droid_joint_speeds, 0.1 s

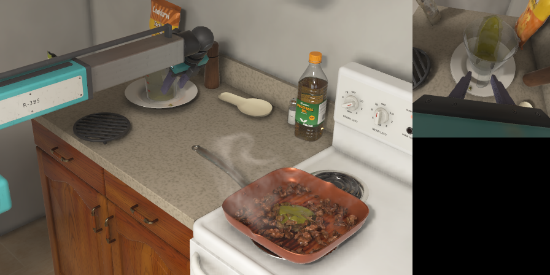R joints 0 89 302 35 -87 92, 880 155 72, 3 58 -82, 100 -5 0, 58. Torso joints 701. Camera -394 -1410 1060, 58 64 -51, 74 -67 0

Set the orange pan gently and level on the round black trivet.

[0.00, 0.00, 0.000, 0.00, 0.00, 0.00, 0.55, 0.000]
